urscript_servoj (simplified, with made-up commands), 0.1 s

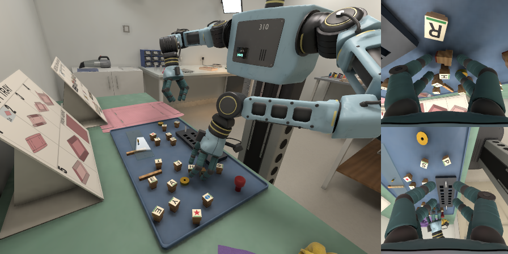R joints 64 78 -76 137 -90 70 56, 334 -180 152, 0 34 -94, -100 0 0, 30, tips 19 -23 131, 19 23 131, -19 23 131, -19 -23 131. L joints 46 53 -77 120 -137 67 129, 419 135 28, 30 -17 -94, 50 87 0, 42, tips 18 29 131, 19 -29 131, -19 -29 131, -19 29 132. Torso joints 727. Base. Camera 671 471 374, -49 -75 -44, -85 52 6
right: servoj([1.1246, 1.3591, -1.3223, 2.3830, -1.5768, 1.2145, 0.9781])
right: rq_move(188)
right: set_thumb([0.019, -0.023, 0.131])
right: set_index([0.019, 0.023, 0.131])
right: set_middle([-0.019, 0.023, 0.131])
right: set_ring([-0.019, -0.023, 0.131])
left: servoj([0.7958, 0.9196, -1.3414, 2.0916, -2.3883, 1.1737, 2.2602])
left: rq_move(160)
left: set_thumb([0.018, 0.029, 0.131])
left: set_index([0.019, -0.029, 0.131])
left: set_middle([-0.019, -0.029, 0.131])
left: set_ring([-0.019, 0.029, 0.132])
set_torso([0.727])
set_base([0.000, 0.000, 0.0000])

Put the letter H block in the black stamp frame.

right: rq_move(187)
right: set_index([0.019, 0.024, 0.131])
left: servoj([0.7956, 0.9193, -1.3420, 2.0910, -2.3887, 1.1726, 2.2603])
left: rq_move(174)
left: set_thumb([0.018, 0.023, 0.131])
left: set_index([0.019, -0.024, 0.132])
left: set_middle([-0.019, -0.023, 0.131])
left: set_ring([-0.019, 0.022, 0.132])
set_base([0.000, 0.000, -0.0001])
